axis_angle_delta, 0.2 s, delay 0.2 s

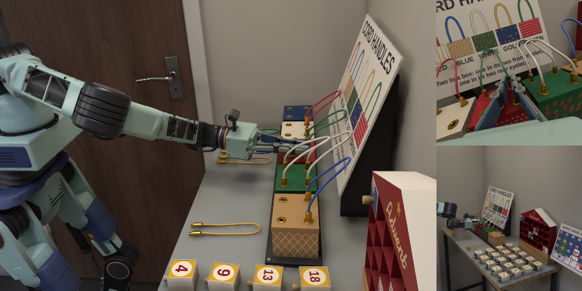R 714 68 113, 99 -15 -7, -15 -99 -1, 10. Base. Camera 725 -816 584, -22 86 -45, 98 19 -11

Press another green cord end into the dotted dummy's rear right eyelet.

position: 0.0 0.0 -0.7; rotation: 0.08 0.92 -0.38 0.1; gripper: 0.0
base: 0.0 0.0 0.0
